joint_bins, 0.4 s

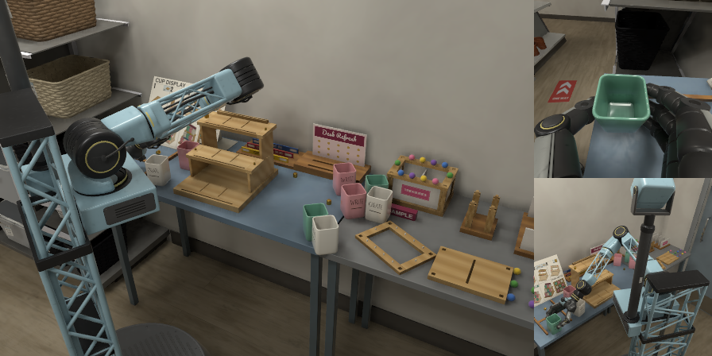R joints -3 80 57 127 3 -11 -8, 231 583 71, -38 73 -57, 89 46 0, 68, tips 0 -49 176, 30 42 178, 0 42 178, -30 42 178. Torso joints 599. Base. Camera -137 -1249 1020, 43 74 -52, 85 -52 -3

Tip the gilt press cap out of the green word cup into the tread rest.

128 128 128 128 128 127 128 149 128 118 128 128 138 128 128 138 128 128 138 128 128 128 128 128
